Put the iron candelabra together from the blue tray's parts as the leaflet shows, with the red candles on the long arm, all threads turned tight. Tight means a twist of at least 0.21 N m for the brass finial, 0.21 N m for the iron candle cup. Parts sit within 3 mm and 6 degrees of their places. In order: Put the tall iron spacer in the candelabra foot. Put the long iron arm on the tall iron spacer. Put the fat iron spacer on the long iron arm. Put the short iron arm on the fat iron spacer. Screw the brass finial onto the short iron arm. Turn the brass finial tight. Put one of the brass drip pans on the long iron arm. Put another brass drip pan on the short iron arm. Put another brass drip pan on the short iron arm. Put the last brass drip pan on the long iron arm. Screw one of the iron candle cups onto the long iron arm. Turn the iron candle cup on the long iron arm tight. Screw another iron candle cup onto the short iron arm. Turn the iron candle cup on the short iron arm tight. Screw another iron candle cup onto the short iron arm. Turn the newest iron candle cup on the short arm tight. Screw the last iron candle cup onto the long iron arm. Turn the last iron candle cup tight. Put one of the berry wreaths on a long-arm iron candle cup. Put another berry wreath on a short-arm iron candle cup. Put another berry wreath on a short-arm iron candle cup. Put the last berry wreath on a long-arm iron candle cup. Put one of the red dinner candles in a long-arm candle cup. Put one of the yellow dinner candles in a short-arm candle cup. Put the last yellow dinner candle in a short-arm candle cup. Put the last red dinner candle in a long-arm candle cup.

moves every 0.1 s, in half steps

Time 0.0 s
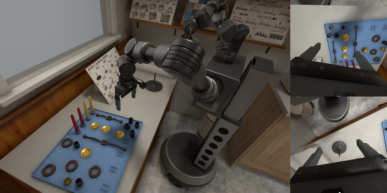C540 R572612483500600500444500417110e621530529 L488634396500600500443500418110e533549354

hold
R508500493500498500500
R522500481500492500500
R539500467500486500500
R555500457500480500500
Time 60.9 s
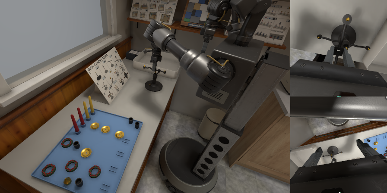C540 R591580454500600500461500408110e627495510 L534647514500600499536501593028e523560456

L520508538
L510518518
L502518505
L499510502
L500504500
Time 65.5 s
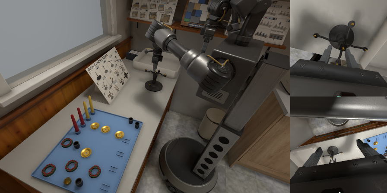C540 R591580454500600500461500408110e627495510 L533648513498600501530500595043e523560457

L453468415501482503500e436454427
L447482404499482502500e430474418
L444496400499482502500e429488413
L444506400501482503500
L444512400500482504500
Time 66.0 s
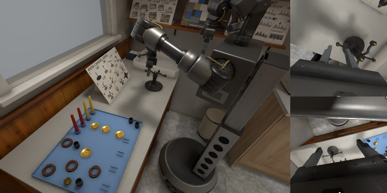C540 R591580454500600500461500408110e627495510 L519645487496600501514499599043e505554435

L446514401498482504500
L446516401498482504500
L445516398498482504500
L446516401498482504500e466504410
L444516400498482504500e470504405
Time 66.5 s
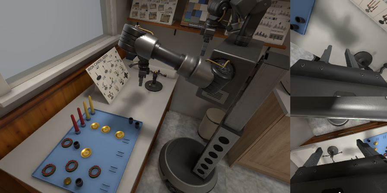C540 R591580454500600500461500408110e627495510 L504650461492600500497500600043e493556411

L445516403498482504500e475506405
L447516399498482504500
L446516401498482504500
L446516401498482504500
L446516401498482504500
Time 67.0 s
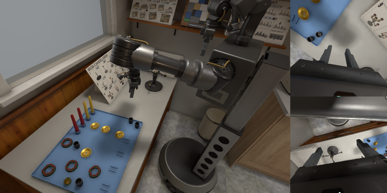C540 R591580454500600500461500408110e627495510 L490654435489599497481500598043e488559385

L446516401500482504500e502514402
L444516400500482504500e508514405
L446514401498482504500
L445516398498482504500
L446516401498482504500
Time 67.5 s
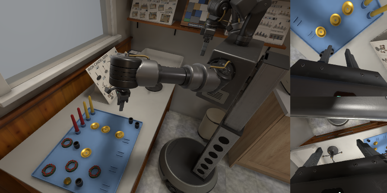C540 R591580454500600500461500408110e627495510 L475658409487599495465500594043e490564360

L446516401498482504500
L444516400498482505500e523516434
L446516401498482505500
L447514399497480503500
L447514399497482503500
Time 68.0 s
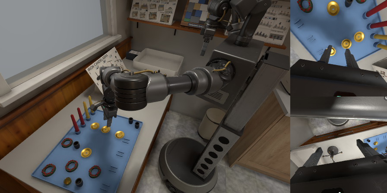C540 R591580454500600500461500408110e627496510 L461662382486599491449500586043e496570341

L444516400498482505500
L446516401498482505500
L446516401497482503500
L445516398497482503500
L445514403498482505500e507524484
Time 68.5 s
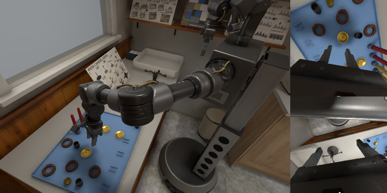C540 R591580454500600500461500408110e627495510 L446667356485598486436501577043e501575332

L446514401498482505500
L447516399496482505500
L445516403496482505500
L445518407497482503500
L451520414497484503500
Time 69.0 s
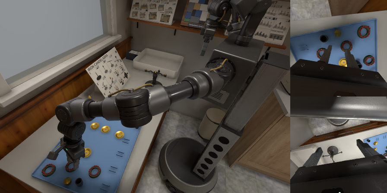C540 R591580454500600500461500408110e627495510 L432671330485597482424501565043e499580335

L460524429497486503500
L470528449498488504500
L482528472498492504500
L492522490
L496514498
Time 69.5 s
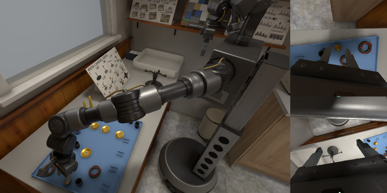C540 R591580454500600500461500408110e627495510 L427678319485597479420500559043e495588344

L499506502
hold
hold
L499502502
hold
hold
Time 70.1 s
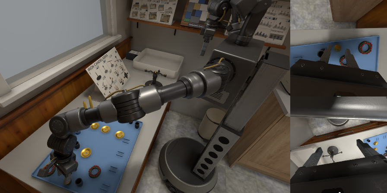C540 R591580454500600500461500408110e627495510 L426679320485597479420500560043e494589345

hold
hold
hold
L503498499
hold
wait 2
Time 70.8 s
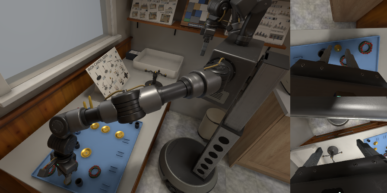C540 R591580454500600500461500408110e627495510 L427679320485597479420500560043e495588344

L502508501
L504518502
L503528499
L500534500
L500532500
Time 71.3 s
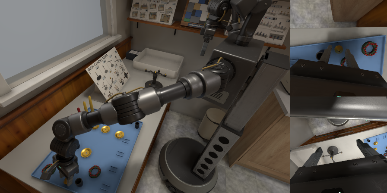C540 R591580454500600500461500408110e627495510 L427685320485597479420500559043e494592346

L500524500
L502516501
L500510500
L500506500
hold
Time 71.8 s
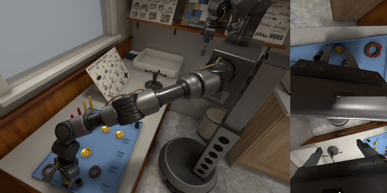C540 R591580454500600500461500408110e627495510 L427689320485597479420500560043e494596348

hold
L500500500500500500476
hold
hold
hold
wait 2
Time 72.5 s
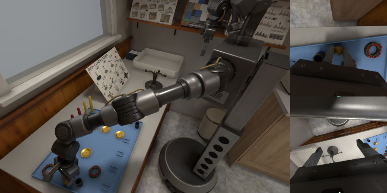C540 R591580454500600500461500408110e627495510 L427689320485597479420500560029e494596348

L503486503500502500500
L505472509500504500500
L512464527500510500500
L521464551500516500500
L531466573500522500500
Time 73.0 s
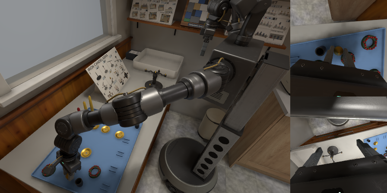C540 R591580454500600500461500408110e627495510 L429683325483596480424500565029e497588340

L538472590500526500500
L542476602501528498500
L543480603501528498500
L543480605503530499500
L545480604501530498500
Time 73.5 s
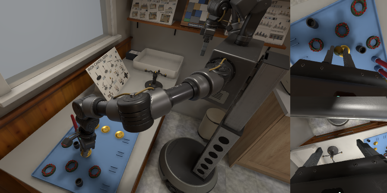C540 R591580454500600500461500408110e627495510 L440676351478596485443500582029e501582332

L545480604501530498500
L547482605500528500500e486488520
L547482605500528500500e485486528
L548480603501530498500e481486533
L548480603501530498500
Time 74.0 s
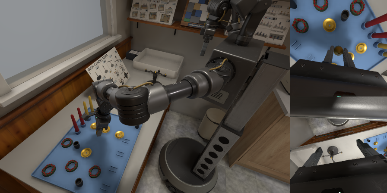C540 R591580454500600500461500408110e627495510 L452671378475596491467500594029e498579337

L549480601501528498500
L550480604501530498500
L551480602501530498500
L551480600500530500500e474480567
L553480601500530500500
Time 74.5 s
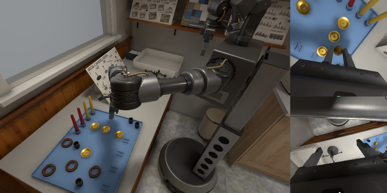C540 R591580454500600500461500408110e627495510 L466666404474597498493500600029e492576351

L553480601500528500500
L553480601501528498500
L553480601501530498500e484470589
L554480599500530500500e489462594
L557478598500528500500e494470596
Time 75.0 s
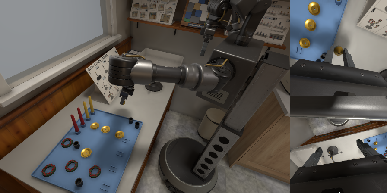C540 R591580454500600500461500408110e627495510 L480661431475597505520500598029e487569374

L559480599500528500500e498478596
L558480596500530500500
L557480598501530498500
L558480596501530498500
L559480597500530500500
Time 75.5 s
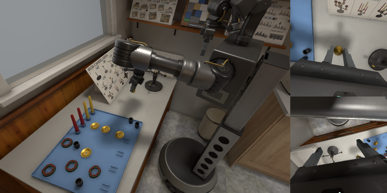C540 R591580454500600500461500408110e627495510 L495656457477597511546500589029e488565399

L560480595500528500500e524482592
L562478596502528501500e530482590
L560478595502530501500e532486585
L560478595500530500500e534490581
L563480594501530498500e539488579
